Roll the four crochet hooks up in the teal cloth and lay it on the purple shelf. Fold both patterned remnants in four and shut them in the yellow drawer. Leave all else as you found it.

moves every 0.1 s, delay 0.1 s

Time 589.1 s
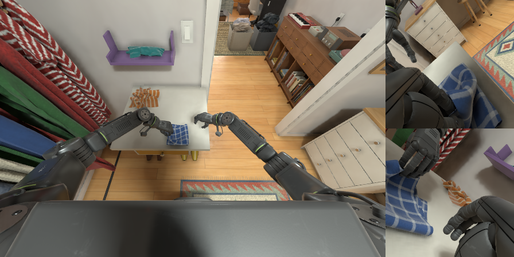C558 R506661361465592516417462540033t513517605i517562605m504563605r490561603l477563592e575614283 L464666347509600500400509496000t513468605i518458605m504460606r490462602l476460592e408599287 E500557

R464512485505492510500t500502500i500498500m500499500 L498503501501500485500
R470510487504493508500t501507499i500497499m500498500 L498503500500500487500e504506498
R477508490503495506500t500501500i500499500m500499500 L499502500500500489500
R487505494502497504500t500504499i500497499m500498499
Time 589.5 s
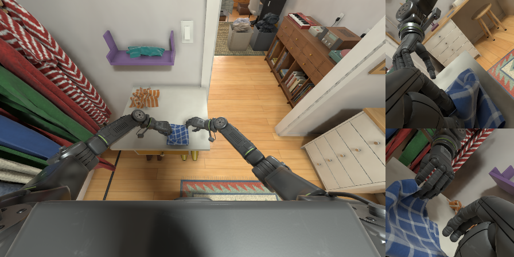C558 R495664357455588517418452531026t513521604i517558605m504560605r490559602l477561592e568617281 L464667348524597501403524496000t513468605i518458605m504460606r490462602l476460592e409601285 E500557

Rt500499500i500500501m500499500
Ri500501500 L501500500
hold
hold
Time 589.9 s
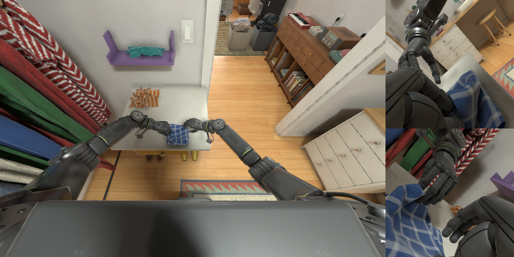C558 R493665356453586517419450529025t513521604i517558605m504559605r490559602l477561592e565618281 L464667348528596501404528496000t513468605i518458605m504460606r490462602l476460592e410602285 E500557

hold
hold
hold
R500501500
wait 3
